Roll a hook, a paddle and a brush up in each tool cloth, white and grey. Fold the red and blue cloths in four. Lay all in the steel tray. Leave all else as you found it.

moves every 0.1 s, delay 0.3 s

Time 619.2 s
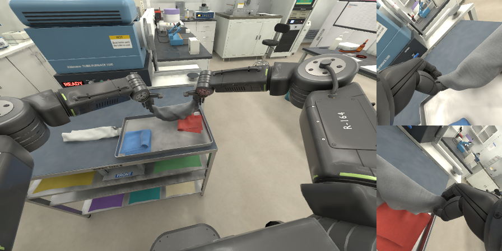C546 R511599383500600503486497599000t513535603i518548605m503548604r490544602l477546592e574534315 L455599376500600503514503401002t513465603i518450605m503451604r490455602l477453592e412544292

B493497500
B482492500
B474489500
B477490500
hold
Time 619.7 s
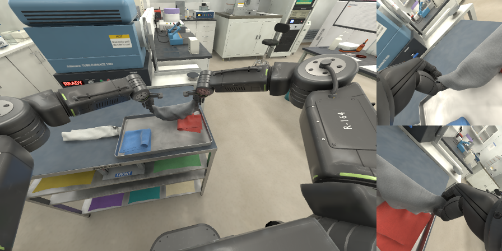C546 R511600383500600503486497599000t513535603i518548605m503548604r490544602l477546592e574534315 L455600376500600503514503401002t513465603i518450605m503451604r490455602l477453592e412544291

L498502503500500500500
hold
L497502502
hold
L502495494
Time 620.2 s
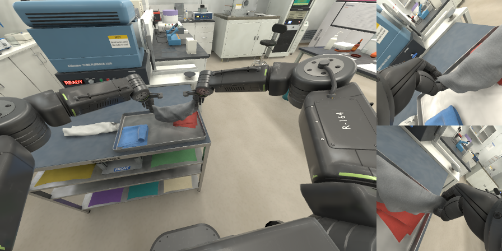C546 R511599384500600503486497599000t513535603i518548605m503548604r490544602l477546592e573534316 L454599377499600503514503401002t513465603i518450605m503451604r490455602l477453592e412545292

hold
hold
hold
hold
hold
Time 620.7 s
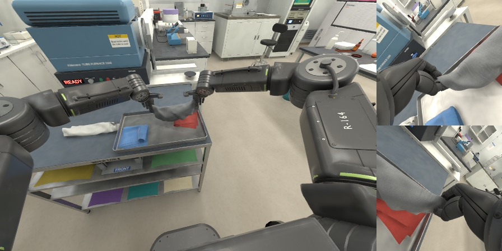C546 R511599383500600503487497599000t513535603i518548605m503548604r490544602l477546592e574534316 L455599376499600504514504401002t513465603i518450605m503451604r490455602l477453592e412544292

hold
hold
hold
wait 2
R500502493503500499500 L501502492502500501500
R500505487505499499500 L501505485505499502500
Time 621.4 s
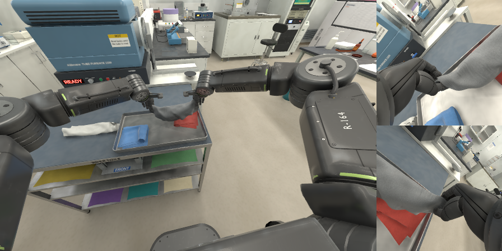C546 R511599383500600503486497599000t513535603i518548605m503548604r490544602l477546592e574534315 L455599376499600503514503401002t513465603i518450605m503451604r490455602l477453592e412544291

R500507482507499498500 L501507479507499504500
R500508480508499498500 L501508477508498504500
R501508480509499498500 L502508476507498504500
R500509480509499498500 L502509476507498504500
R500510480509499498500e505503499 L502509476507498504500
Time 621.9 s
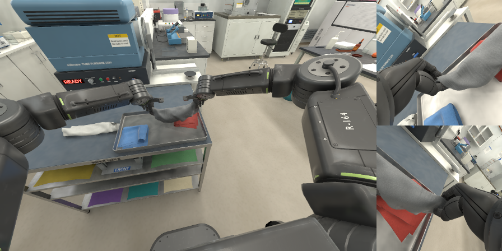C546 R511601380501600508486492599000t513535603i518548605m503548604r490544602l477546592e575534315 L455601372497600508514508401002t513465603i518450605m503451605r490455602l477453592e410545290

R500510480508499499500e502503500 L502509477507499504500
R501509482507499499500e502504500 L502509480507499504500
R501509485506500499500 L502510484506499504500
R502510487505500498500 L502510487505499503500
R502511489505500498500 L502510489504499503500e501504501
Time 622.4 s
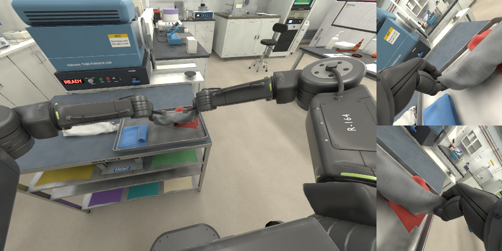C546 R511604374503598519484481597000t513535603i518548605m503548604r490544602l477546592e578535314 L455604364491598518516519403002t513465603i518450605m503451605r490455602l477453592e405546288

R501511489505501498500 L502511489504500503500
R501510489505501499500 L502510489503500503500
R501509488503501499500 L503510488
R502508486501500498500 L503509486500499502500
R503508485499500498500 L503509485499499502500
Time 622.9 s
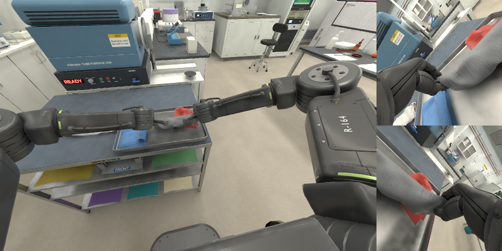C546 R512608370505597526484476596000t513535603i518548605m503548604r490544602l477546592e579537314 L456608360487596523516525405002t513465603i518450605m503451605r490455602l477453592e405548287

R503508484499500497500 L503508484498499502500
R503508484498501497500 L503508485497499502500
R503508484 L503507485497499502500
R502507486497501498500e497499501 L503507486496500502500e503497503
R502506487495500498500 L503506487495500501500e505493503
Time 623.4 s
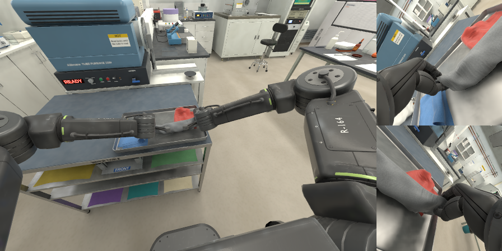C546 R513612364508596527484474595000t512535603i518548605m503548604r490544602l477546592e579539315 L457612355484596524516526405002t513465603i518450605m503451605r490455602l477453592e405550288

R502505488494500498500 L502505488494500500500e506488503
R502505489494500498500 L502504489493500500500e506488503
R502504489494500498500 L502504489493500500500
R501504490494500498500 L502504490493500500500
R501503492495500498500 L501503492
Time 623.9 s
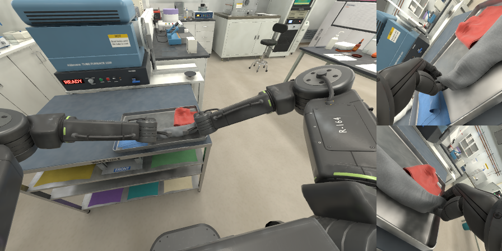C546 R514615359511597522484480597000t512535603i518548605m503548604r490544602l477546592e578539315 L458615350483597518516521403002t513465603i518450605m503451605r490455602l477453592e406549288

hold
Lt501494498
hold
hold
R500501500495500499500 L500501500494500499500m500502499l500501500
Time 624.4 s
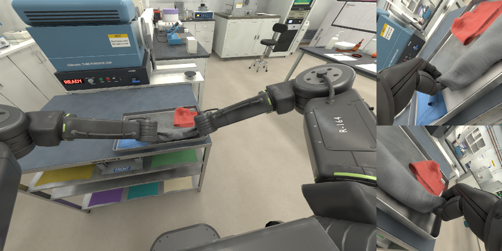C546 R514616356513598516483486598000t512535603i518548605m503548604r490544602l477546592e578539315 L458616347482598511516514402000t513464602i518451605m503451605r490455602l477453592e407546289

R500502502489500497500 L500503502489500499500r500501500
R499504504484500496500 L500505504484500498500
R499504505482500496500 L499505504482500498500
R498505504481500496500 L499505504481500498500
R498505504482500496500 L500505504481500498500
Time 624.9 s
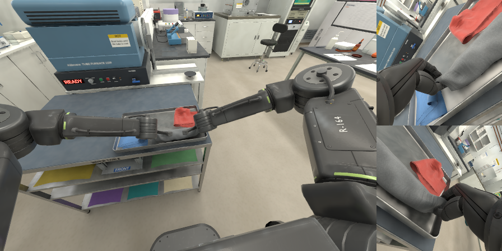C546 R515617357515598510483493598000t512535603i518548605m503548604r490544602l477546592e578539315 L459617347483598505516507402000t513464602i518451605m503451605r490455602l477454592e407546289

R499503502486500497500e489498503 L500503503486500498500
R499501501
hold
hold
hold
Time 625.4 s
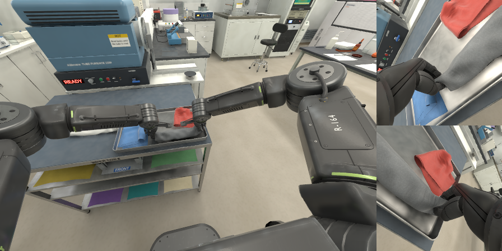C546 R514619358520597487484516597000t512535603i518548605m503548604r490544602l477546592e574538316 L458619348485597482516484403000t513464602i518451605m503451605r490455602l477454592e410547291

hold
hold
L499499499
R500499500t501503499i500496499m500499500r500502500l500502500 Lt501497499i500503499m500501500r500498500l500498500
Rt500496501i500501500m500502501r500506500l500505500 L498498500t500505501i500499500m500499500r500494500l500495500
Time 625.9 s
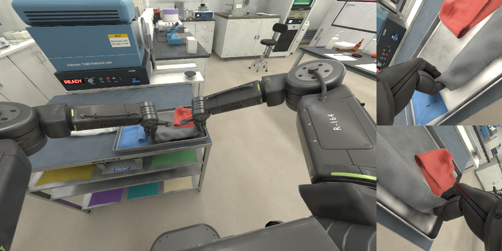C546 R514619358520597486484518597000t512535603i518548605m503548604r490544602l477546592e573537316 L458619349486597480516483403000t513464602i518451605m503451605r490455602l477454592e410547291

Rt500491501i500505500m500505501r500507500l500506500 Lt500510502i500496500m500496500r500493500l500495500e502497501
R500499500t500492502m500504501r500507500l500505500 L498498500i500497500m500497500r500494500l500494500
Rt500491501i500506500m500506500r500507500l500506500 Lt500509501i500494500m500495500r500493500l500493500
R500499500t500495501m500503501r500504500l500505500 L498499499t500504500i500497500m500498500r500496500l500495500
R500498500t500494500i500505500m500505500r500506500l500507500 L498499499t500506500i500495500m500495500r500494500l500494500
R499498500t500498500i500502500m500502500r500503500l500504500 L498499500t500503500i500498500m500497500r500498500l500497500
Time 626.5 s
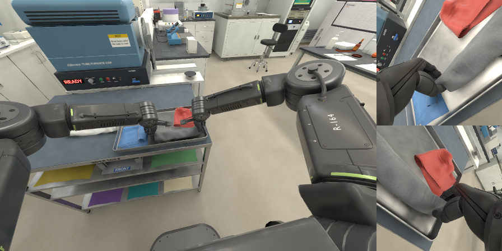C546 R514619358520597486484518597011t512528604i518552605m503552605r490551602l477551592e573537316 L458619349486597480516483403011t513472604i518448605m503448605r490449602l477448592e410546291

R499498500t500495500i500505501m500505500r500505500l500506500 L498498500t500506500i500495500m500494500r500495500l500495500
Rt500498500i500502500m500502500r500502500l500503500 L498498500t500503500i500497500m500497500r500498500l500497500
R500499500t500494500i500506500m500506500r500505500l500506500 L498498500t500506500i500494500m500495500r500495500l500495500
R500499500t500498500i500501500m500501500r500502500l500501500 L498498500t500503500i500497500m500498500r500497500l500497500
R500499501t500494500i500506500m500506500r500506500l500505500 Lt500506500i500495500m500495500r500494500l500495500
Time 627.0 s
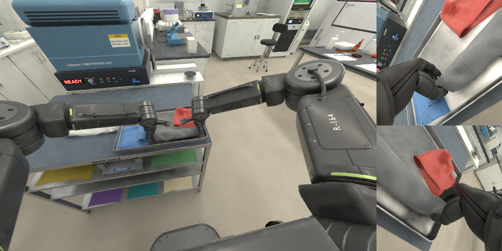C546 R514619358520597486484518597024t512521605i518558605m503558605r490558602l477560592e572537317 L457619349486597480516483403024t513479604i518442605m503442605r489442602l477440592e410546291

R500498501t500498500i500502500m500502500r500502500l500502500 L498498499t500503500i500498500m500497500r500497500l500497500
R501496500501500501500t501494500i500505500m500505500r500505500l500505499 L496496499t500505500i500496500m500495500r500496500l500496500
R502493500501500502500t501498500i500501500m500501500r500501500l500502499 L494493499501500499500t500502500m500497500
R503491500502500502500t500495500i500504500m500504500r500504500l500504500 L493491498502500499500t500504500i500496500m500496500r500496500l500496500
R503490500502500502500t500498500i500502500m500502500r500502500l500502500 L492489498503499498500t500502500m500498500l500498500
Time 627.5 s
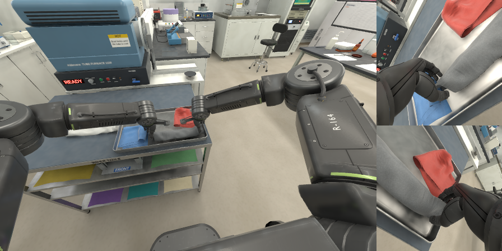C546 R514619359520597486484518597036t512515605i518564605m503564605r489564602l477566592e572537317 L457618349486597480516483403038t513486604i518436605m503436605r489435602l477433592e410546290

R503490501502501502500t500496500i500505500m500505500r500505500l501502500 L492489498503499498500t500504500i500496500m500497500r500496500l500497500
R503489501502501503500t500498500i500502500m500502500r500502500l501501500 L492488499503499498500t500502500i500498500r500498500
R502485503503501505500t500495500i500505500m500505500r500505500l501503500 L493484501505500497500t500505500i500496500m500496500r500496500
R501479504505500507500t500498500i500502500m500502500r500502500l500503500 L494480503507500495500t500502500i500498500m500498500r500498500l500498500
R499475505506500509500t500494500i500506500m500506500r500506500l500506499 L495476505509500494500t500505500i500495500m500495500r500495500l500497500
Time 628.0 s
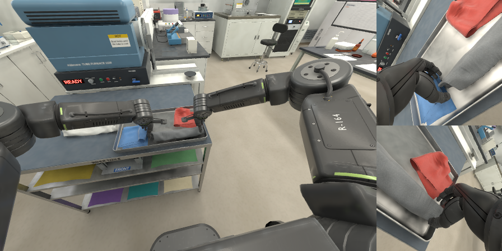C546 R515616359518598488483515597045t513511605i518568605m503568605r489569602l477570592e575536316 L454615349488598483516485403047t512490604i518431605m503431605r489430602l477429592e406544288

R498473505507501510500t500497500i500502500m500502500r500502500l500503500 L496475505510499493500t500502500i500498500m500498500r500498500
R497472506507501510500t500494500i500506500m500506500r500506500l500505499e514493492 L496474506510499493500t500506500i500494500m500494500r500494500l500495498
R498473506507501510500e513493492 L496475505510499493500e488493489
R498480504 L497482504507500495500
R499488502t500498500 L498489502
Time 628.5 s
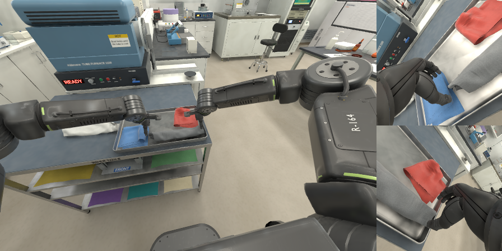C546 R515610361510599492483509598056t512505605i518574605m503574605r489574602l477576591e580534313 L452609351493599490516491402056t512495604i518426605m503426605r489426602l477425592e401542285

R500495500502500502500 L499495500
hold
hold
R500499499
hold
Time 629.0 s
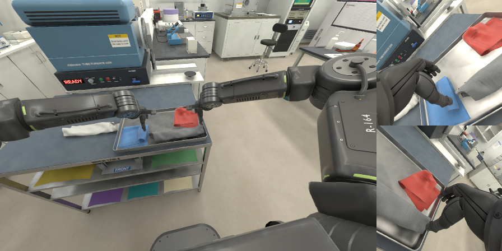C546 R514602364500600499484501599066t512500605i518579605m503579605r489579602l477578591e583532311 L451602353500600500516500401066t512500604i518421605m503421605r489421602l477422590e398540282

B502506500
B506516500
B511529500
B516540501
B520549501
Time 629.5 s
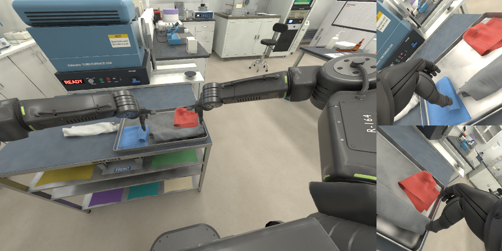C546 R513602364499600500483500599066t512500605i518579605m503579605r489579602l477578591e583532311 L451601353499600500516500401066t512500604i518421605m503421605r489421602l477422590e398540281

B522556501
B523561501
B524564501
B525563501
B524560501
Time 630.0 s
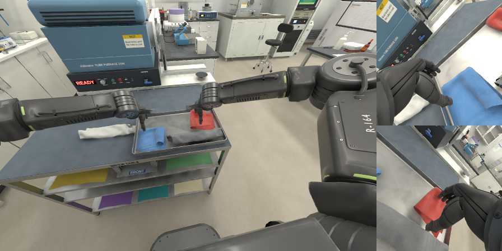C546 R513602364500600500483500599066t512500605i518579605m503579605r489579602l477578591e587532310 L451602353500600500516500401066t512500604i518421605m503421605r489421602l477422590e401540281

B522555501
B518549501
B515539501
B511528500
B506516500
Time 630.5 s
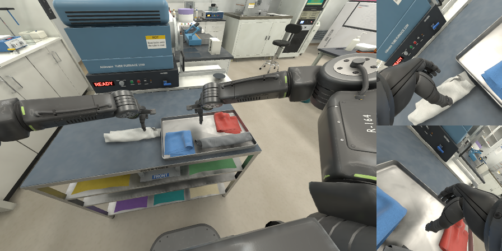C546 R514602363500600500483500599066t512500605i518579605m503579605r489579602l477578591e584532311 L451602353500600500516500401066t512500604i518421605m503421605r489421602l477422590e399540281

hold
hold
hold
hold
hold
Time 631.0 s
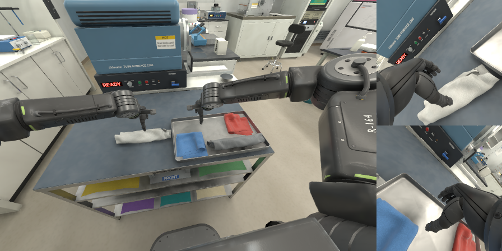C546 R514602363500600500484500599066t512500605i518579605m503579605r489579602l477578591e585532310 L452602353500600500516500401066t512500604i518421605m503421605r489421602l477422590e399540281

hold
hold
hold
hold
hold
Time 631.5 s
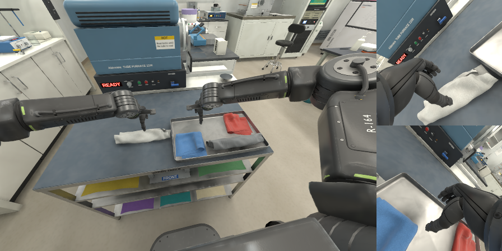C546 R514602364500600500483500599066t512500605i518579605m503579605r489579602l477578591e584532311 L451602353500600500516500401066t512500604i518421605m503421605r489421602l477422590e398540281

R485501496500500498500t500499500i500501500m500501500r500501500l499503499 L488501497t500502500i500499500m500499500r500499500l500497499
R470503493501499497500t500498500i500502500m500502500r500502500l499504498 L476503494500499500500i500498500m500498500r500498500
R456505490501498495500 L465505492t500502500
R450506488501498495500t500498500i499503500m500503500r500503500l500503499e451499516 L460507490t500502500i500498500m500498500r500498500l499498499
R448506488501498495500e447499514 L459507490500499500500m500498500
R449506488501498495500t500498500i500502500m500503500r500502500l500504498 L460506490t500502500i500498500r500498500l500498499
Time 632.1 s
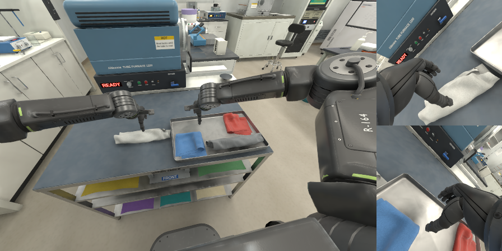C546 R512602363501600500483500599067t512499605i518579605m503579605r489580602l477579590e581532312 L450602353500600500516500401067t512501604i518421605m503421605r489420602l477420590e396541280

R449506488501498495500l500502499 L460506491500498500500m501498500e481504477
R449506488501498495500t500498500i500502500m500502500r500502500l500502499 L460505491t500502500i500498500r500498500l500497498e482504477
R449506488502499495500 L460506491m500498500r500498500l499497499e484503478
R449507488502499495500t500498500i500502500m500502500r500503500l500501499 L460506490500499500500t501502500i500498500m500498500
R449507488502498495500 L460506490500499500500m500498500r500498500l499497498
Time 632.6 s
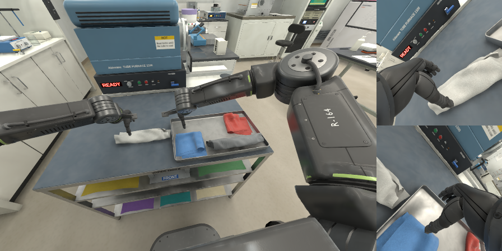C546 R492604359508600501481500598075t512496605i518583605m503583605r489583603l477583588e562532318 L434605349500600500518500402074t512504604i518417605m503418605r489417603l477419589e388543271

R452506488501498495500 L462505491500498500500m500498500l500498499
R465504491l500499501 L472504493
R480502494
Rl500499501
Rl500501499
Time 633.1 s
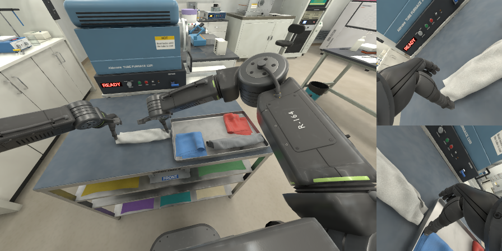C546 R475607356515599503479500598080t512493604i518586605m503585605r489586603l477585587e541535318 L420607346500600500519500402079t513506604i518415605m503415605r489415603l476416588e382545262

hold
hold
hold
hold
L502499499
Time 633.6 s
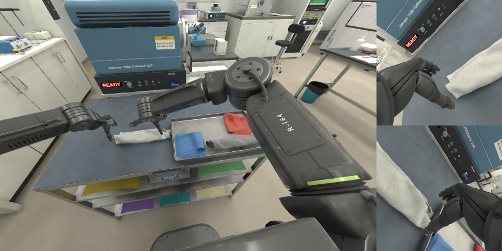C546 R468608354517598503478500598080t512493604i518586605m503586605r489586603l477583588e536537318 L414608345500600500520500402079t513507604i518415605m503414605r489414603l477415587e380545259

R502499500
hold
L502499500
hold
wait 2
R501508499t500501500r500499500l499502499 L502508498t500498500i500501500m500501500r500502500l500502501
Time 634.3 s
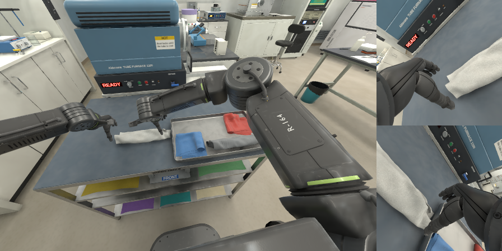C546 R468608354517598503478500598080t512493604i518586605m503586605r489586603l477583589e536537318 L414608345500600500520500402079t513507604i518415605m503414605r489414603l477415587e380545259

R501517498e495507500 L502517497t500494501i499504501m500502500r500505500l500504502
R501526497i500499500m500499500 L502526497t500497500i500503500m500503500r500501500l500501501
R501528498m501500500 L502528497t500498500i500502500m500501500r500503500l500502501
R501524498i500499500m500499500 L502524498t500494501i500503501m500502501l500502501
R502518499t500501500m501500500r500499500l500501499 L502518498t499500500i500501500m500501500r500503500e503505506
R502513499m500499500 L502513498t500496500i500502500m500502500
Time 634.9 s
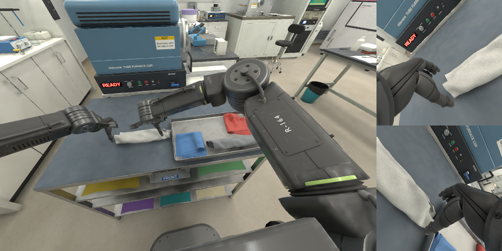C546 R468612354517598503478500598078t512494604i518585605m503585605r489585603l477583589e535538318 L415612345500600500521500402073t513502605i518418606m503416605r489417603l477417589e381547260

R501511499m500501500 L501510499t500501499i500499499m500502500l500501500
R501510498i500499500m500499500 L501510499i500499500m500501500r500501500
R500509499 L501509499t500495500i500503500m500503500
R501506499 L501506499t500499500i500501500m500501500
L501503499t500501500i500501500m500502500l500502501
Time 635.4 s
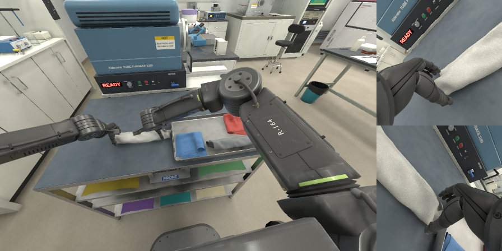C546 R468619354517598503478500598077t512495604i518584605m503585605r489585603l477581589e534542318 L415620345500600500520500402067t513499605i518420606m504419605r489420603l477420590e381550261

hold
Rt500502500i500498500m500498500r500498500l499501500 Lt500499500i500502500m500503500r500502500
Rt500504501m500499500r500497500 Lt500496500i500501500m500501500r500505500l500503501
Rt500509501i500496501m500498500 Lt500491500i500503500m500501500
Rt500501500i501500500m499500500 Lt500499500i500501500r500502500l500501501
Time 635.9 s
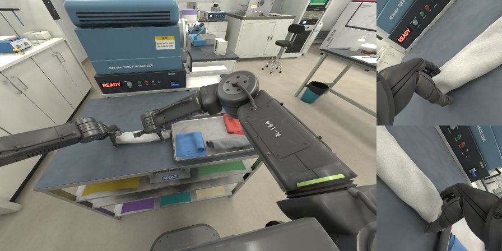C546 R468622354517598504478500598076t512495604i518583605m504584605r489585603l477581589e534544318 L415622345500600500520500402066t513499605i518421606m504421605r489421603l477421590e381551262

Rt500503500i500498500m500499500r500495500l500497501 Lt500501500i500502500m500503500r500501500
Rt500507500i500496500m500497500l500496502 Lt500498500m500501500r500503500l500503501
Rt501510501i499494501m500496500r500496500 Lt500492500i500503500m500502500
Rt501509500i500495500m500496500r500497500l500497501 Lt500498500i500504500m500504500l500502500
Rt500507500i500495500m500496500r500497500l501497501 Lt500498500i500502500m500502500r500503500l500503500
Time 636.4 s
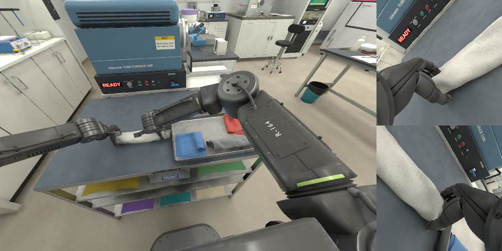C546 R468622354517598503478500598068t512501605i518580606m503582605r489582603l476582589e534544319 L415622345500600500520500402059t513494605i518423605m504423605r489425603l477423591e381551262

Rr500497500 Lt500503500i500502500m500503500r500500499l500499500
Rt500505499i500495500m500495500r500495500l500496501 Lt499500500i500502500m500503500r500502500l500501500
Rt500505499i500495500m500495500r500494500l500495500 Lt500498500i500501500m500501500r500503500l500503500
Rt500505498i500494499m500493499r500493500l500493500 Lt500492500i500503500m500501500l500504500
Rt500503499i500495499m500494500r500492500l500493500 Lt501500500i500500499r500501500l500501500
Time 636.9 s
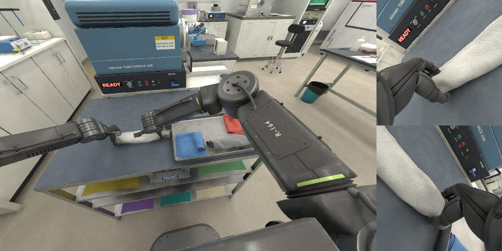C546 R468622354517598503478500598049t513513606i518572606m503577605r489575602l477576591e534544319 L415622345500600500521500402051t513491605i518427605m504427605r489429602l477427592e381551262

Ri500496499m500495500r500493500l500495500 Lt500496500i500503500m500503500r500504500l500503500
Rt500499500i500499500m500498500r500498500l500498500 Lt500501500m500502500r500501500l500501500
Rt500494500i500503500m500501500r500504500l500503500 Lt500499500m500501500r500503500l500503500
Rt500491500i500505500m500503500r500507500l500504500 Lt500494499i500504500m500502500r500503500l500503500
Rl500504500 Lt500501500i500502500m500503500r500499500l500499500
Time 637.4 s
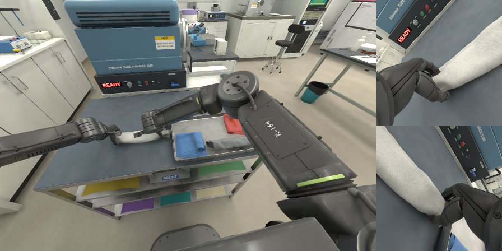C546 R468622354517598503478500598036t513518604i518565605m503568605r489564603l477566592e534544319 L415622345500600500521500402046t513488605i518430605m504429605r489432602l477431592e381551262

Rl500504500
hold
hold
Rt500502500i500498500m500497500r500498500l500497500 Lt500498500i500502500m500502500r500502500l500501500
Rt500506500m500499500r500494500l500494500 Lt500495500m500501500r500506500l500506500
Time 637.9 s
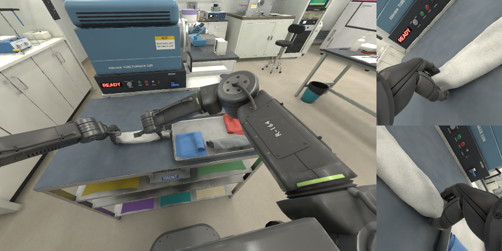C546 R468622354517598503478500598048t513509604i518570605m503570605r489570603l477571592e534544319 L415622345500600500520500402041t513486605i518434605m504433605r489434602l477432592e381551262

Rt500511500i500495500m500498500 Lt500490499i500505500m500502500r500506500
Rt500514499i500494500m500497500r500496500l500496500 Lt501488498i500507499m500504499r500505500l500505500
Ri500494500m500496500r500497500l500497500 Lt501490498i500507499m500505499r500504500l500504500
Rt500508498i500494499m500495499r500496500l500496500 Li500505499m500505499r500505500l500505500
Rt500507498i500494499m500495499r500495500l500495500 Lt500496499i500504500m500504500
Rt501507499 Lt500496499i500503500m500503500r500504500l500503500
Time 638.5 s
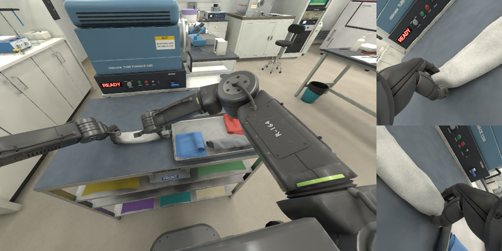C546 R468622354517598503478500598038t513516604i518566605m503568605r489565603l477567592e534544319 L415622345500600500521500402032t513481604i517437605m504435605r489438602l477437592e381551262

Ri500495500m500497500r500497500l500497500 Lt500496499i500503499m500503500l500503500
Rt501504500i500496500m500497500r500497500l500497500 Lt500495499i500504499m500503500r500503500l499503500
Rt500504499i500496499m500497500r500497500l500497500
Rt500504499i500496499m500497500r500497500l500497500 Li500503500m500502500r500502500l500502500
Ri500496499m500497500r500497500l500497500 Lt500497500m500502500r500502500l500502500
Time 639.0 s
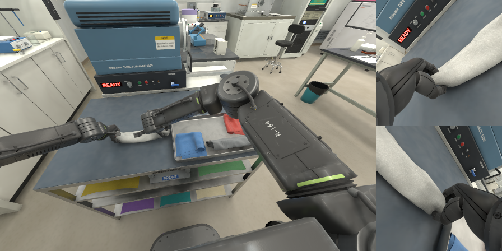C546 R468622354517598503478500598019t513528602i518558604m503561604r489559603l477560592e534544319 L415622345500600500521500402015t514471602i517445604m504442604r489445602l477443592e381551262

Rt500503500i500497500 Li500502500m500502500r500502500l500502500
Ri500497500m500498500r500498500 Lt500497500i500502500m500502500r500502500l500502500
Rt500503500i500497500m500498500l500498500 Li500503500m500502500r500502500l500503500
Rt501504499i500496500m500497500r500498500l500498500 Lt500497499m500502499r500502500
Rt501504499i500495499r500498500l500498500 Lt500497499i500504499m500503500r500503500l500502500
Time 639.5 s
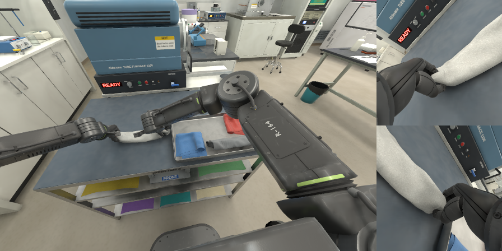C546 R468622354517598504478500598012t513531602i518555604m503557604r489554603l477556592e534544319 L415622345500600500521500402007t514467602i517449604m504446604r489449602l477447592e381551262

Rt501504499m500497500r500498500l500498500 Lt500497499l500502500
Rt500504499i500496499r500498500l500498500 Lt500497499
Lt500496499i500503499r500501500
Rt500504499i500496499m500498499r500498500l500498500 Ll500501500
Rt501505499 Lm500501499r500501500
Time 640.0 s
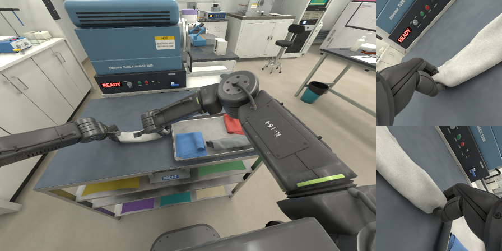C546 R468622354517598504478500598007t513533602i518552604m503554605r489551603l476552592e534544319 L415622345500600500521500402002t514465602i518451604m504450604r489452602l477450592e381551262

Ri500495499m500497499 Li500504499
Lm500501500
Rr500499500 Ll500501500
Rt500505498m500498500l500499500 Lt500496499
Ri499495499 Lm500501500r500501500
Rr500499500
Rm500498500 Li499505499l500501500
Rt501505498i500494498l501499500 Lt501496499m500501500r500501500
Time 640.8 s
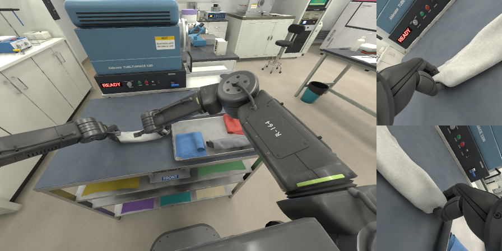C546 R468622354517598504478500598005t513534602i518552605m503552604r489548603l476550592e534544319 L415622345500600500521500402001t513464602i518451604m504451604r489453602l477452592e381551262

hold
Rr500499500 Lt501495499m500501500
Lt501494498i500505498r500501500l500501500
Li500506498m500502499
R501497499 L501497500r500501500
R501494499 L501494500
R501492500 L501491500m500501500
